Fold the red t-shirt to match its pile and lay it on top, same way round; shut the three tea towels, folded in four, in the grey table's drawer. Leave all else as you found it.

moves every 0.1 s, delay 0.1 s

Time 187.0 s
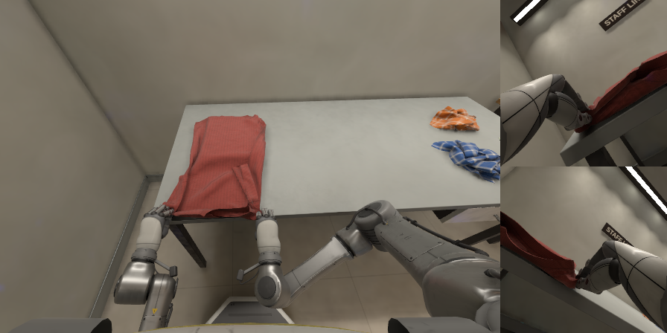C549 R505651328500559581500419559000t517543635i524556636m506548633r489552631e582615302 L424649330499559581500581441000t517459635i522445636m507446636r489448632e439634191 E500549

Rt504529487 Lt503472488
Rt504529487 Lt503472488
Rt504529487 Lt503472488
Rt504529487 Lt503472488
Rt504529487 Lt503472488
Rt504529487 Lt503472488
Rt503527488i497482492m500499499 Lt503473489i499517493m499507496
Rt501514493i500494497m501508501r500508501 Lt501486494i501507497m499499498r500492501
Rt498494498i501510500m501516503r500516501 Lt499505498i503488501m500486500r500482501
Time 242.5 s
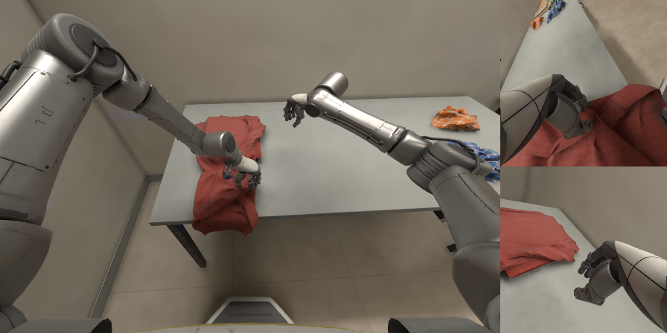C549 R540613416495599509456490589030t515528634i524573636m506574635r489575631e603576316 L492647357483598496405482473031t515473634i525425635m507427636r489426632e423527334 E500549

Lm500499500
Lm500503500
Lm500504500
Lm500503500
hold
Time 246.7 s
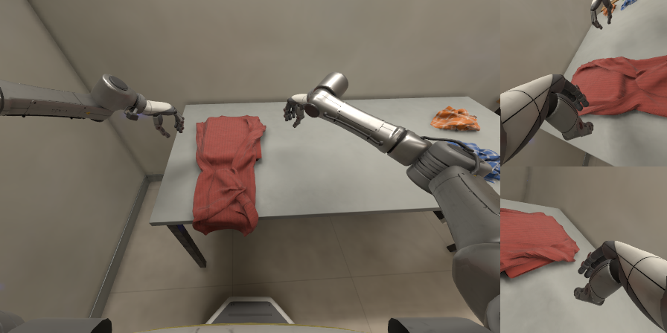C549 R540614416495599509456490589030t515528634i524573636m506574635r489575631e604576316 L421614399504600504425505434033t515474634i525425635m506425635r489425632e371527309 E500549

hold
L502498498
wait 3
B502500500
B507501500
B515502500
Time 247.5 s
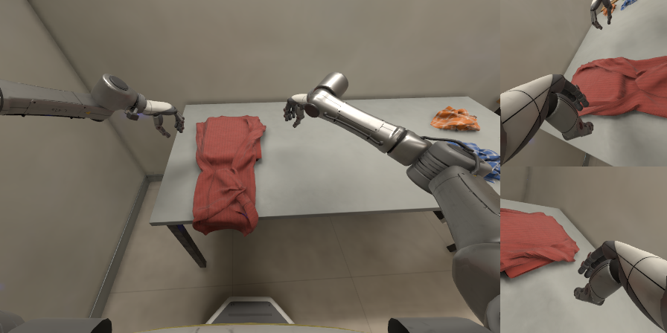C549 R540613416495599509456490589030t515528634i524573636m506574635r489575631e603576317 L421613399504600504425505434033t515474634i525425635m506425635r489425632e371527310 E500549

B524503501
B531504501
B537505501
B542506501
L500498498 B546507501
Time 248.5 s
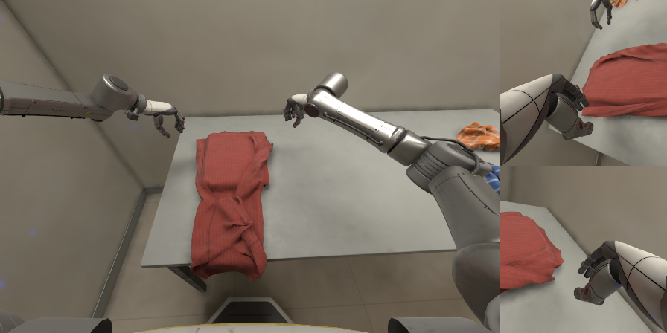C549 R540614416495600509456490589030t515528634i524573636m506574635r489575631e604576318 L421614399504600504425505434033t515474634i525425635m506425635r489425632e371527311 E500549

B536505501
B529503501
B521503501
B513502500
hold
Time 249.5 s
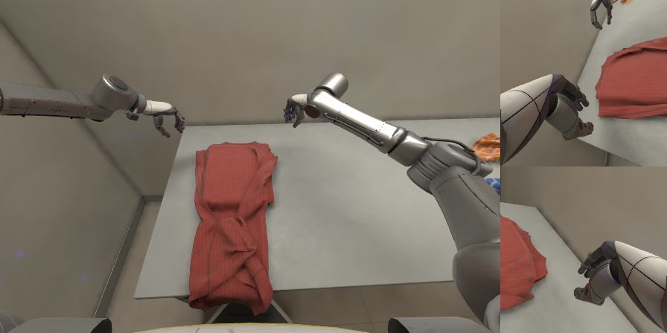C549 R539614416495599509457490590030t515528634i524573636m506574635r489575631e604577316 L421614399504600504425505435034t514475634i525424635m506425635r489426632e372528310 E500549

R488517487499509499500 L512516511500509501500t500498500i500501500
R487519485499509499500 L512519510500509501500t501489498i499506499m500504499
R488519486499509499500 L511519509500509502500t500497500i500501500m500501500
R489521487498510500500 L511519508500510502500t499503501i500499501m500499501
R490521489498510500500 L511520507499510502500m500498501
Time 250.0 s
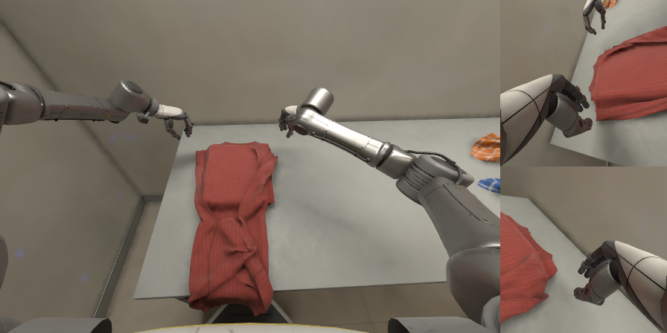C549 R534623409498600507471492595030t515528634i524573636m506574635r489575631e600585314 L427623405502600502415503447021t516466633i524430635m506428634r489426632e380538317 E500549

R491521490498509499500 L510521506499509501500
R493521491498509499500 L509522505500508501500
R493521491498508499500 L508522504500506501500
R494522491498507499500 L507522503500505501500
R495522493498507500500 L506524502501505500500
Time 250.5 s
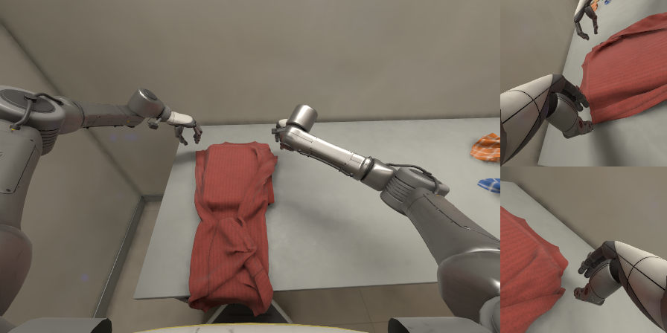C549 R528636404500600503489497599030t515528634i524573636m506574635r489575631e593596312 L432636408500600500408500462030t515472634i525427636m506426635r489426632e392553325 E500549

R496522494498507500500e488510499 L506524501501505500500
R497518495498506500500 L505520500500504501500
R498512497499504500500 L504514499500503501500
R500507497 L502507499
R501501498500501499500
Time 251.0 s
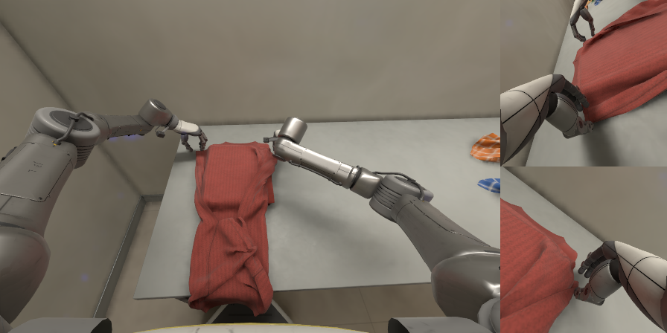C549 R527646402500600500500500600030t515528634i524573636m506574635r489575631e589600311 L434647409500600500405500469030t515472634i525427636m506426635r489426632e398563326 E500549

L500498498
R500499499500500500500
hold
R501500499 L501499498
R501501499 L501501498
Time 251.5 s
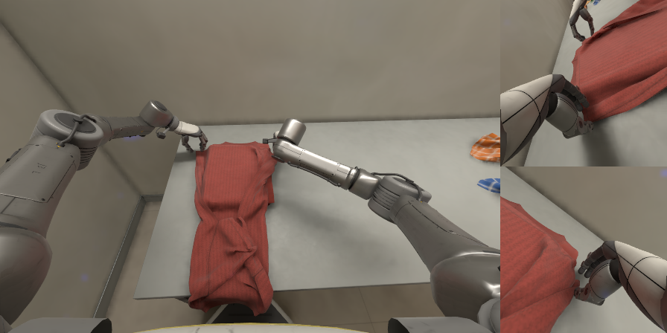C549 R527646402500600500500500600030t515528634i524573636m506574635r489575631e589600311 L434647410500600500405500469030t515472634i525427636m506426635r489426632e398563326 E500549

R501503498 L501503499
R500505498 L501504499
R500506498 L501504499
R500505498 L502505499
R500504497 L502505499
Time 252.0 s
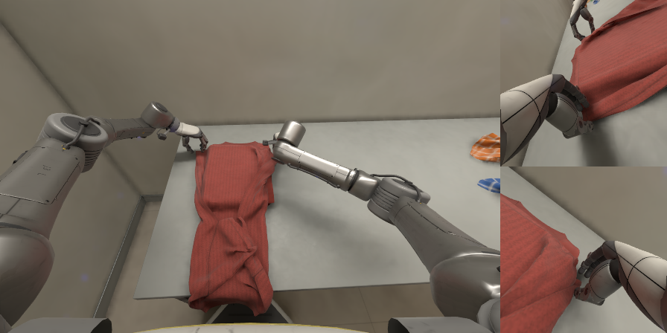C549 R527649401500600500500500600030t515528634i524573636m506574635r489575631e588601310 L434650410500600500405500469030t515472634i525427636m506426635r489426632e400566327 E500549

R501504497 L501504499
R501504498 L501502498
L502501498
R500500499 L501500498
L501500498
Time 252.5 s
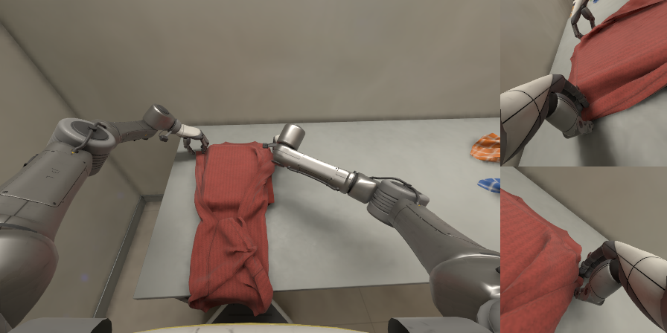C549 R527651401500600500500500600030t515528634i524573636m506574635r489575631e588602310 L435652411500600500405500469030t515472634i525427636m506426635r489426632e402569327 E500549

L500499498
R500500498
L500499497
hold
hold
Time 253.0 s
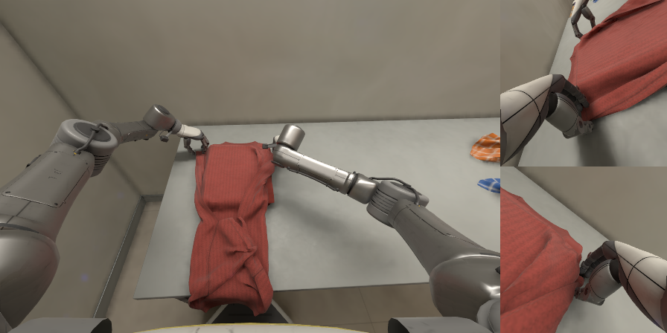C549 R527651400500600500500500600030t515528634i524573636m506574635r489575631e588602309 L435652411500600500405500469030t515472634i525427636m506426635r489426632e402569327 E500549

hold
Rt500501500i500498500r500499500 Lt500497500i500503500m500502500r500502500
R501499499t501505500i500495500m500496500r500496500 Lt501494500i500507500m500505500r500505500
R501500499i500495500 Lt501494500m500505500r500506500
Rt501504500i500494500m500496500r500496500 Lt501495500i500507500m500505500r500506500
R500500498t501503500i500494500m500496500r500496500 L501499498t501495500i500507500m500505500r500506500
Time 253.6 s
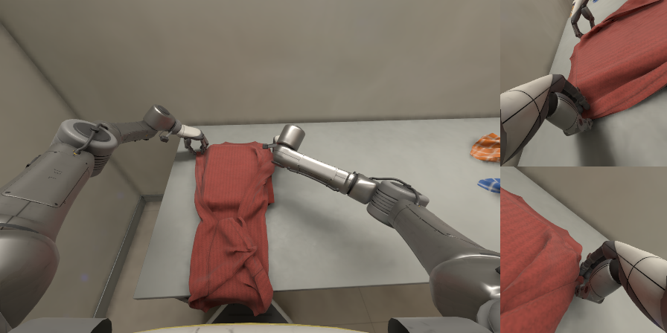C549 R527652400500600500500500600020t516533634i524568636m506570635r489571631e588602309 L435653411500600500405500469017t516466634i525434636m506432636r489432632e402569327 E500549

Rt501503500i500494500m500496500r500496500 L501500498t501496500i500507499m500505500r500506500
R500500498t501503500i500494499m500496500r500496500 L501501497t501495500i500508499m500506500r500506500
R501500498t501504500i500494499m500496500r500496500 L501502497t501495500i500506500m500506500r500506500
Ri500495500m500496500r500496500 Lt501495500i500505500m500506500r500506500
R501500498t501504500m500496500r500496500 L500500497t501495500i500506499m500506500r500506500
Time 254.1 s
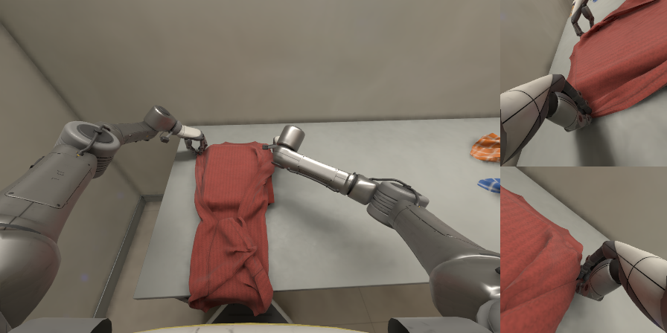C549 R527652400500600500500500600007t516538634i525558635m506563635r489564631e588603309 L435654411500600500405500469000t517459635i525444636m506441636r489442632e404571327 E500549

R500500498t501504500i500496500m500496500r500496500 Lt501495500m500506500r500506499
R500500498i500495499m500496500r500496500 Lt501493500m500506500r500505499
R500501498t501504500i500495499m500495500r500496500 L501500497t501493498m500502499
Rt501504500m500495500r500496500 Lt502482494i497510496m500506497
Rt501505500m500495500r500495500 Lt503472489i495515494m499509496
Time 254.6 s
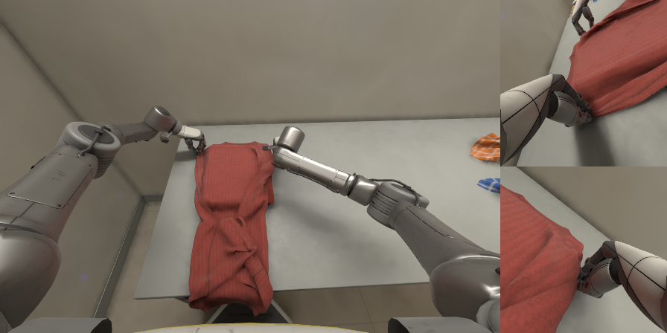C549 R527653400500600500500500600000t517541635i525555636m506556635r489557631e588603309 L435654411500600500405500469000t517459636i526446636m507445636r489449631e404571327 E500549

Rt501506500m500495500r500495500 Lt504468486i495517492m499510495
R500500499t501507499i499496499r500495500 L501501497t504468486
Rt501507498i499497499m500499499 Lt504469487i497519492
Rt502517494i497490496m500496498 Lt504469487
Rt503527489i496485494m499494497 Lt504470487
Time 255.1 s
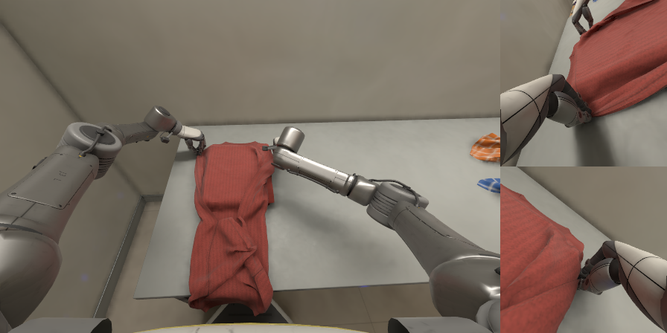C549 R527653400500600500500500600000t517541636i525555636m507552635r489551631e588603309 L435654411500600500405500469000t517456635i525447635m506447636r489449631e404571327 E500549

Rt504531487i496484493m499493497 L500500497t503473488i495512494
Rt504530487 Lt503473488
Rt504530487 Lt503473488i494511495
R501497501t504530487i500483493 L501497497t503473488
R502493503500499500500t504531487 L501493496t503473488
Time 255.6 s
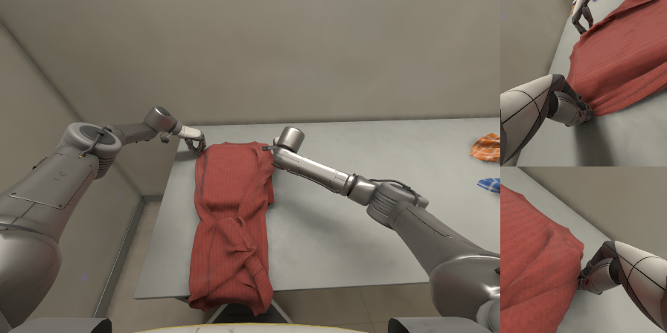C549 R527653400500600500500500600000t517542635i519555635m506547633r489551631e588603309 L435654411500600500405500469000t518454635i524447635m506447635r489449631e404571327 E500549

R503488506t504531487 L501487497t503472488i496516493
R504483508500498500500t504531487 L501482497t503472488
R505482509500498500500t504531487 L502479497t503473488
R505484509500498500500t504531487 L503480497500499499500t503474488i494515493
R504486509500498500500t504531487 L504481498t503474488
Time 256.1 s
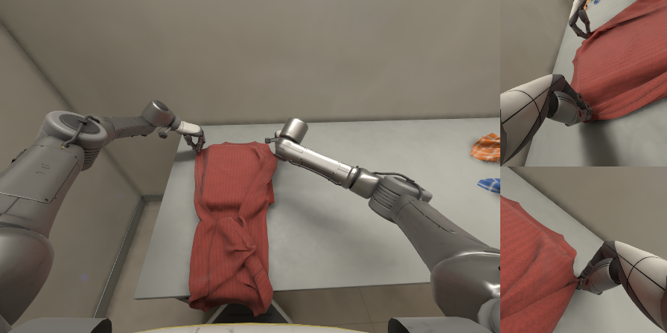C549 R529646404500600500497500600000t517542636i519555635m506547633r489551631e589598312 L435646411500600500405500468000t518453635i527449635m506447635r489449631e399562327 E500549

R503487509501498500500t504531487 L504482498t503474488
R502489509501497500500t504531487 L506483499t503474488i494513494
R502489509500497500500t504531487 L507484499500499500500t503474488
R502490509500497500500t504531487 L509485498t503473488
R502491509500497500500t504531487 L511484499500498500500t504470487i500516493
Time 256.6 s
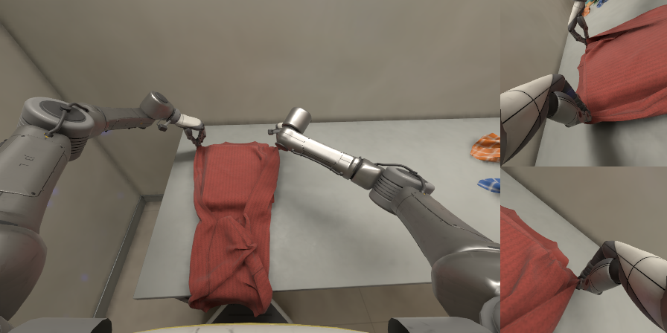C549 R530640410500600500492500600000t517542636i519555635m506547633r489551631e589594315 L439637411500600500406500467000t517457636i519447635m506450634r489449631e397555327 E500549

R501491509500497500500t504531487 L513485499t504470487
R501492509501497501500t504531487 L515486500500499500500t504470487
R501494508501497501500t504531487 L517487500500499500500t504471487i495512494
R501494508500497500500t504531487 L518488500500498500500t503471487i494510495
R500495507t504531487 L516490500t503471487i495512494
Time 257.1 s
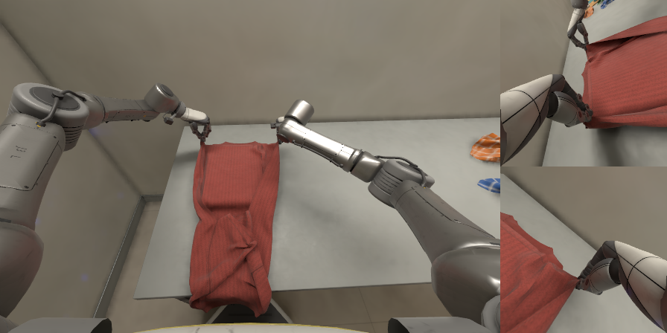C549 R530637415500600500486500599000t517542636i519555635m506547633r489551631e587590318 L446631412500600500407500464000t517457635i521448635m506450634r489449631e398549328 E500549

R500498505500499500500t504531487 L512493499t504470487i499515493
R501499503t504531487 L508495499t504470487
Rt504531487 Lt503471487i494511495
R500498499t504531487 Lt503472487
Rt504531487 Lt503476489
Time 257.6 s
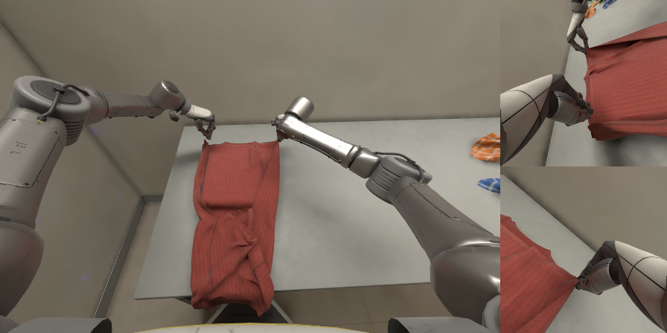C549 R530636417500600500486500599000t517542636i519555635m506547633r489551631e586589319 L450629412500600500407500464000t518451634i526445636m506453632r489449631e400548329 E500549

Rt504531487 Lt503476489i495518492m500502499
Rt504531487 Lt503476489
R501499499500499500500t504531487 Lt500503500i500501499m501492503r500496500
Rt504531487
Rt504531487
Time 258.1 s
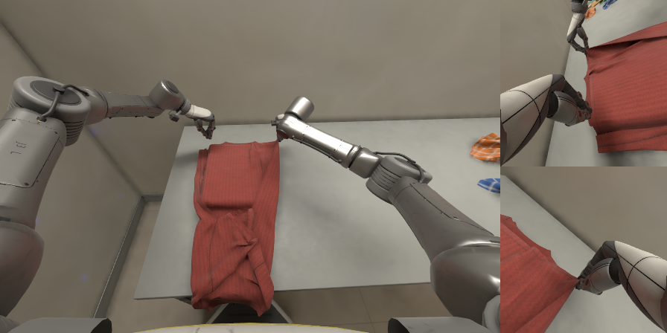C549 R530636417500600500485500599000t517542636i519555635m506546633r489551631e586589319 L450629412500600500407500464000t518452634i526443636m506451633r489447631e400548329 E500549

Rt504531487 Lt501485494i497512495m500499500
Rt504531487 Lt501486495i497511496
Rt504531487 Lt501496498i498506498m500496502
Rt504531487 Lt500502500i499503499m500495503
Rt504531487
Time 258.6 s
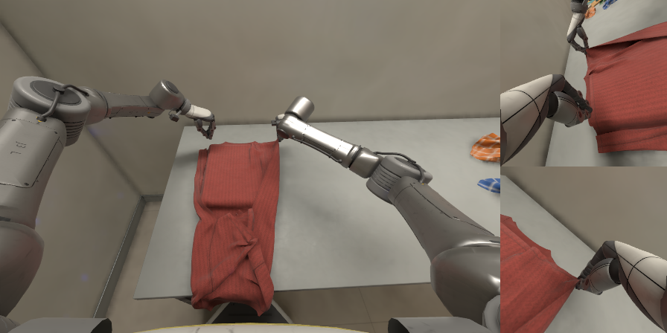C549 R530636417500600500485500599000t517542636i519555635m506547633r489551631e586589319 L450629412500600500407500464000t518451633i526443636m506450633r489445631e400548329 E500549

Rt504531487
R500498499t504531487 L500499498500499500500
R498495499500499500500t504531487 L498500498500496500500t499506500i500497500m500490503r500494501
R494490499500498500500t504531487 L495500498500493500500t497518501i502486501m499484503r500486501
R490486499500496500500t504531487 L492502498500490500500t496525501i501483501m499474503r500484500
R488483498500495500500t504531487e495489508 L489503498500487500500i500484499m500481500
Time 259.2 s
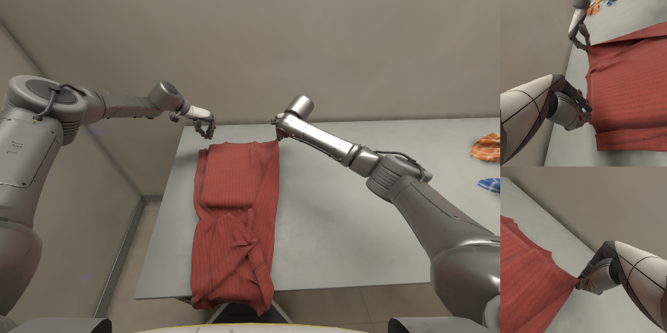C549 R528634417500600500483500599000t517542636i519555635m506546633r489551631e585588320 L448630412500600500410500457011t516463634i527434637m505437636r489435632e397546328 E500549

R487484498500494500500t504531487e495488508 L488504498500485500500i498491499r500490500
R487485499500494500500t504531487 L490505498500485500500i498496499m501497500
R486488498500494500500t504531487 L491505498500485500500
R486490498500495500500t504531487 L492505499501485500500
R485492499500495500500t504531487 L492505499501485500500t500499500
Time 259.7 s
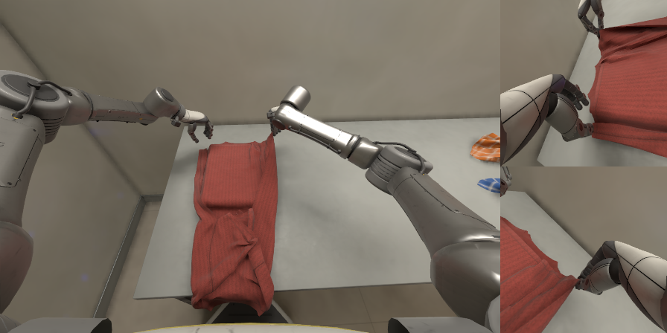C549 R521627417500600500473500596000t517542636i519555635m506546633r489551631e584583323 L443633411501600500425500434039t514477634i525422636m506422636r489422632e392542325 E500549

R485494499500494501500t504531487 L493505498500485500500i500501500m500501500
R485497499500494501500t504531487 L495506499500485500500
R485499499500494500500t504531487 L496506499500486501500
R485501499500493500500t504531487 L496507499500486501500
R484504498500493500500t504531487 L496508500500486500500
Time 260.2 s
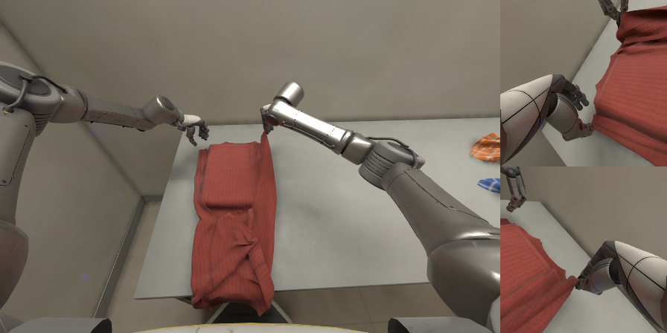C549 R514625417500600500464500593000t517542636i519555635m506546633r489551631e580582325 L440636412501600500443500418037t514476634i525423636m506423636r489422632e392539325 E500549

R483506498500493500500t504531487 L497508500500486500500
R483507499501493500500t504531487 L497508500500487501500
R484508499501493501500t504531487 L499507500500487501500
R486509499500494501500t504531487 L499508499500487501500
R487509499500494500500t504531487 L500507499501489500500
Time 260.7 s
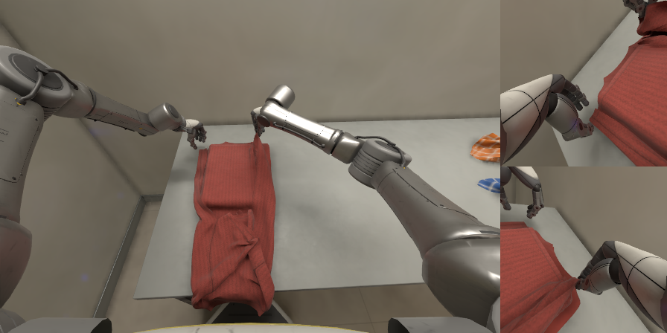C549 R504630417500600500451500587000t517542636i519555635m506546633r489551631e572582326 L438641412501600499468500405037t514476634i525423636m506423636r489422632e400534329 E500549

R487510499499495499500t504531487 L500507499501492500500
R488511499499495499500t504531487 L500506499500494501500
R489513499499495499500t504531487 L501506499500495501500
R491514499499496499500t504531487 L501505499500496501500
R491514499498496499500t504531487 L501506498500496500500
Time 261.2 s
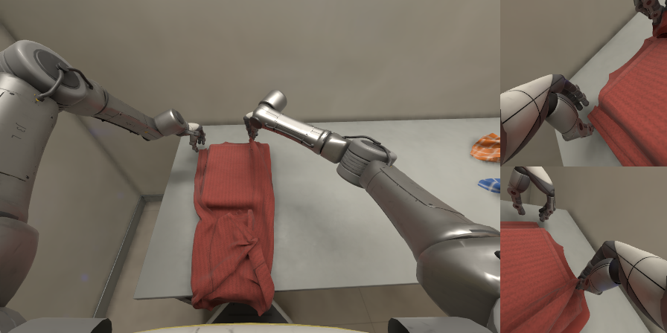C549 R498636417502600498443502582000t517542636i519555635m506547633r489551631e566583327 L437645413501600500481500402037t514476634i525423636m506423636r489422632e404534330 E500549

R494511499499497499500t504531487 L501504499
R496508498500498500500t504531487 L500503498500498500500
R498504498500499500500t504531487
Rt504531487 L502499499
Rt504531487
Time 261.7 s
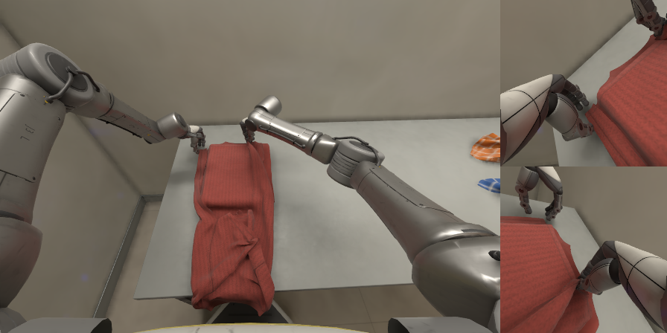C549 R494642417503600496440505580000t517542636i519555635m506547633r489551631e560583327 L437648412501600500485500401037t514476634i525423636m506423636r489422632e406535331 E500549

Rt504531487
Rt504531487
Rt504531487
Rt504531487
Rt504531487
Rt504531487
Rt504531487 L500499499
Rt504531487
Rt504531487
Rt504531487
R503500499t504531487 L501498499
R505500499t504531487
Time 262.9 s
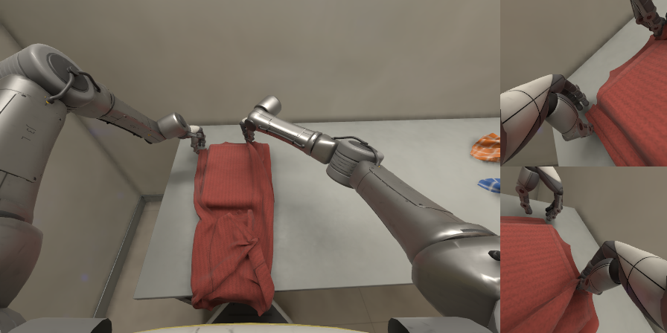C549 R495642417503600496440505580000t517542636i519555635m506547633r489551631e560583327 L437648413501600500485500401037t514476634i525423636m506423636r489422632e406535331 E500549

R508500500t504531487
R509501500t504531487
R508501500t504531487
R506500499t504531487
Rt504531487
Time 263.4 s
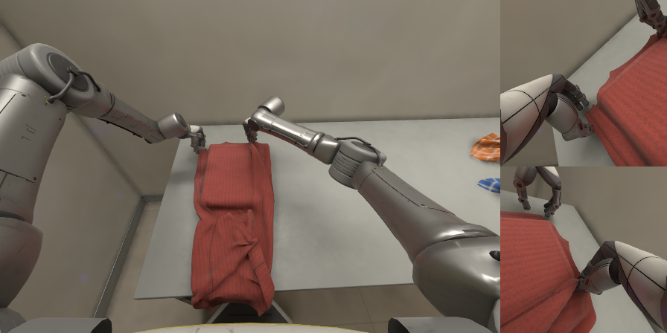C549 R498642418503600496440505580000t517542636i519555635m506547633r489551631e562584327 L437648413501600500485500401037t514476634i525423636m506423636r489422632e406535331 E500549

Rt504531487
Rt504531487
Rt504531487
Rt504531487
Rt504531487
R502499498t504531487
Rt504531487
Rt504531487
Rt504531487
Rt504531487
Rt504531487
Rt504531487
Rt503523490i503487495m500503500r500505501
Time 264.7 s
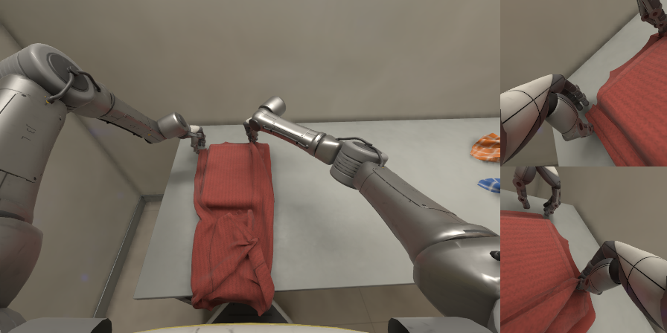C549 R498642418503600496440505580000t517542636i519555635m506547633r489551631e563584327 L437648413501600500485500401037t514476634i525423636m506423636r489422632e406535331 E500549

Rt500504496i505500499m501514502r500513501
Rt498487499i504515500m501524503r500525502
Rt497482500i502517500r500518500
Rt497483500i501518499m500515500r500509499
Rt499493500i501508499m500507500r500502498
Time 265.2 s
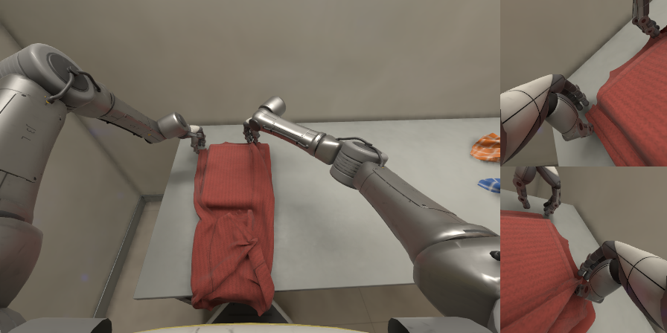C549 R498643418503600496440505580028t515528634i525573636m507571635r489574632e563584327 L437648413501600500485500401037t514476634i525423636m506423636r489422632e406535331 E500549

Ri500502500r500501499
hold
Ri500499500
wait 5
R501493498
R501486498502500501500
R502478498503500502500e509493502
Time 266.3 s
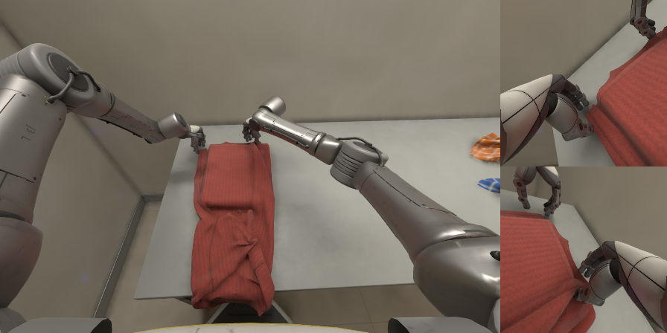C549 R499641418503600496440505580033t515526634i525575635m507575635r489575631e564583327 L437648413501600500485500401037t514476634i525423636m506423636r489422632e406535331 E500549

R502474497503501503500e511492502
R504474497503503502500
R506477495502506502500
R510480492502507502500
R514481489502507501500
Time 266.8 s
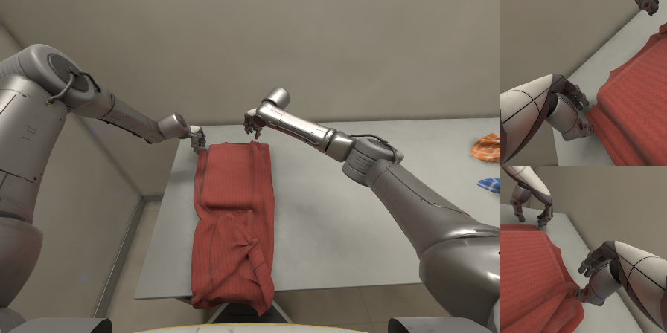C549 R500629417499600502445498583033t515526634i525575635m507575635r489575631e573582326 L437648413501600500485500401037t514476634i525423636m506423636r489422632e406535331 E500549

R519482487502507501500
R523483485502507501500
R527486482501507501500
R530487480501507501500
R534490478502507501500
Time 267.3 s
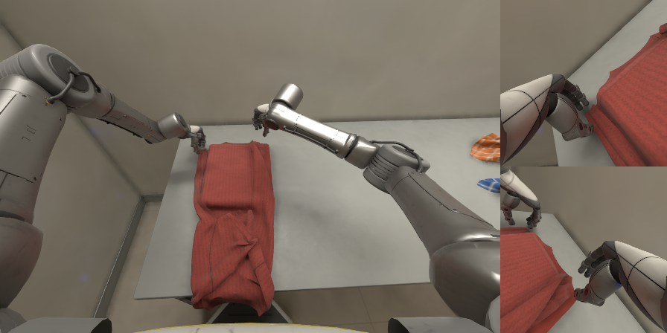C549 R511620409497600506456493590033t515526634i525575635m507575635r489575631e588584320 L437648413501600500485500401037t514476634i525423636m506423636r489422632e406535331 E500549

R536493476502506501500e535504482
R532496478501505501500
R526498483500504500500
R515499490
R506500496499501500500
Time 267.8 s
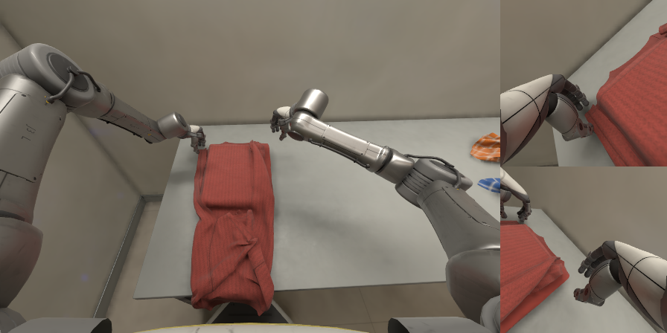C549 R527617400497599510466490593033t515526634i525575635m507575635r489575631e603586312 L437647413501600500485500401037t514476634i525423636m506423636r489422632e406535331 E500549

hold
hold
hold
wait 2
R499499499
hold
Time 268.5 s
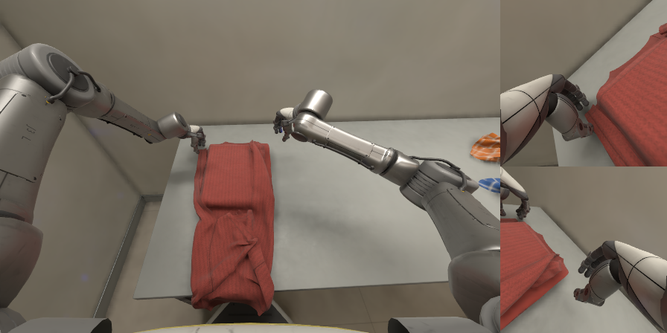C549 R528618399497600509466490594033t515526634i525575635m507575635r489575631e603586312 L437648413501600500485500401037t514476634i525423636m506423636r489422632e406535331 E500549

hold
hold
L500500498
L500503498500498500500
L501507497500497500500
L502510495500496501500
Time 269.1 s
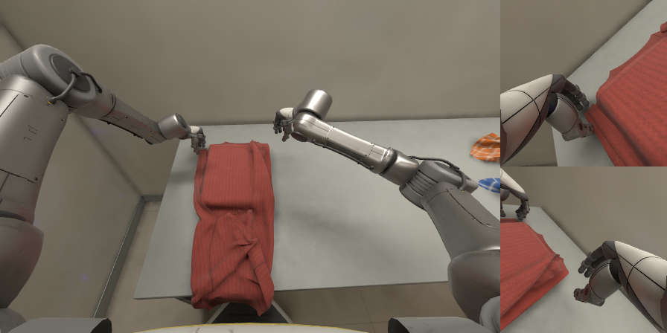C549 R527618399497600509466490594033t515526634i525575635m507575635r489575631e603586312 L437649412501600500487500401037t514476634i525423636m506423636r489422632e407536332 E500549

L502512494501495501500
L503512494501494500500
L502507495500495500500
L501502495500496500500
L501502496
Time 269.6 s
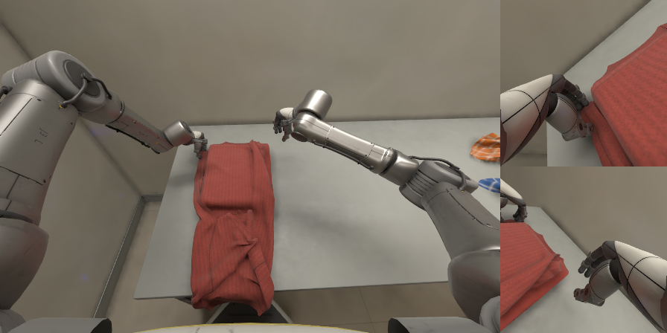C549 R527618399497600509466490594033t515526634i525575635m507575635r489575631e603586312 L438654410501600500496500400037t514476634i525423636m506423636r489422632e409537332 E500549

Li499500500
hold
Lm501500499
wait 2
Li500501500r500502500
L499502497499500501500t500497501i500505500m500504501r500505500
L499502496t501496501r500506500
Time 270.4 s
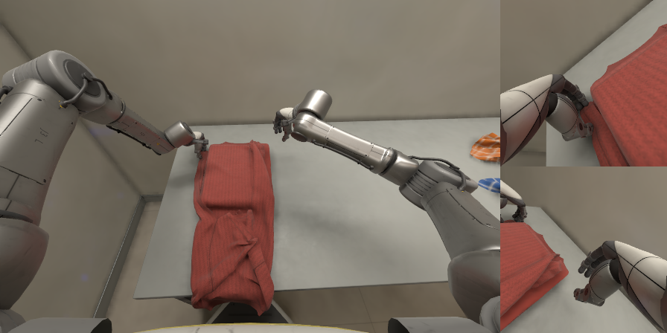C549 R527618399497600509466490594033t515526634i525575635m507575635r489575631e603586312 L439654410501600501497501400036t514476634i524423635m507423635r489423632e410537333 E500549

L500502495t501496500i500505500m499505500r500506500
Lt501494500i500505500m499506500r500506500
L499502496t501495500i500505500m500505500r500506500
L499502495t501495500i500505500m500505500r500506500
L499502495t501495500i500505500m500505500r500506500
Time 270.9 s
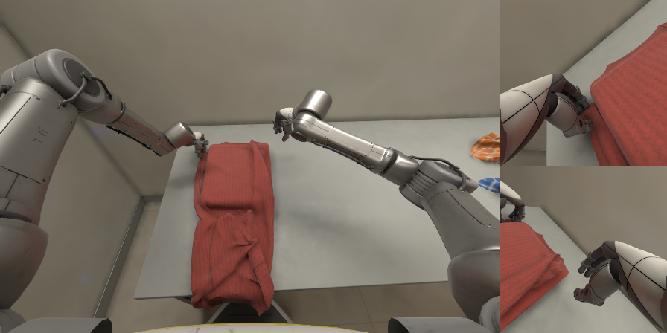C549 R527618399497600509466490594033t515526634i525575635m507575635r489575631e603586312 L439654409500600500497500400021t515469634i524431635m506432635r489433632e409537332 E500549

L500502496t501495500i500505500m500505500r500506500
L500501496t501495500i500505500m500505500r500506500
L500502496t501495500i500505500m500505500r500506500
L499502496t501495500i500505500m500505500r500506500
L499502495t501494500i500505500m500506500r500506499
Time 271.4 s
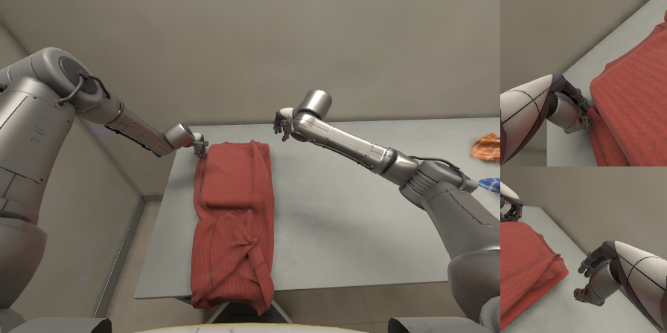C549 R527618399497600509466490594033t515526634i525575635m507575635r489575631e603586312 L439654408500600500497500400008t516463635i525438636m506439636r489442632e409536332 E500549

L500502495499500500500t501494500i500506500m500506500
L500502495t501493499i500507499m500507499
Lt501497499i500508499m500507499r500501500
Lt502488496i499507497m500505497
Lt503477493i497511496m499507496
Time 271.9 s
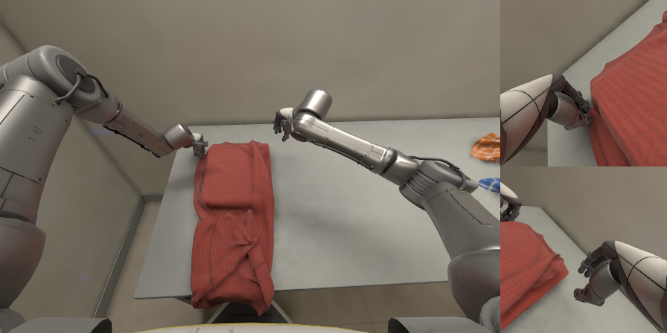C549 R527618399497600509466490594033t515526634i525575635m507575635r489575631e603586312 L438653407500600500498500400002t516462636i526443636m507444637r489448631e408536332 E500549

L500502498t504468487i496514493m499510494
Lt504468487i496515493
Lt504469487
Lt504470487
Lt504470487
Lt504470487
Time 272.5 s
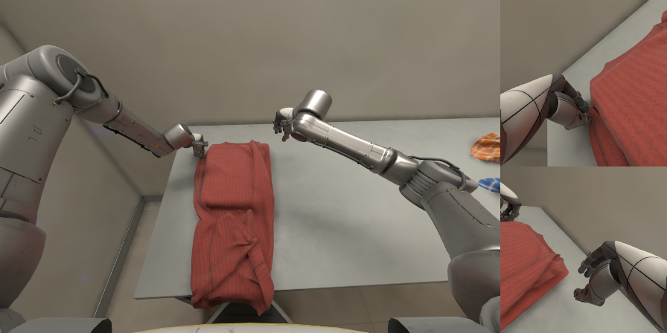C549 R527618399497600509466490594033t515526634i525575635m507575635r489575631e603586312 L439654407500600500497500400000t517460635i523444636m507444636r489448631e408536332 E500549

L500499499500501501500t504470487e500503500
L500495499500502501500t504470487e497501499
L500489501500503500500t504470487e494499498
L500484502500504500500t504470487e493496497
L501482502500505500500t504470487e494494497
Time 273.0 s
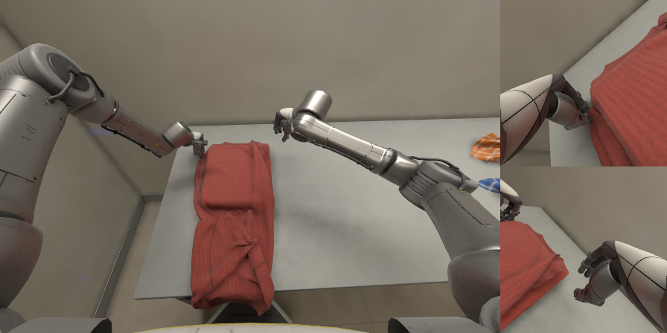C549 R527618399497600509466490594033t515526634i525575635m507575635r489575631e603586312 L439650407499600499493499400000t517459635i522444636m507444636r489448631e405534331 E500549

L502482501500505500500t504470487e496494498
L503482502501505500500t504470487e496495498
L504484502501505500500t504470487e496497498
L504484502500506500500t504470487e496497498
L505484502500508499500t504470487e498497499
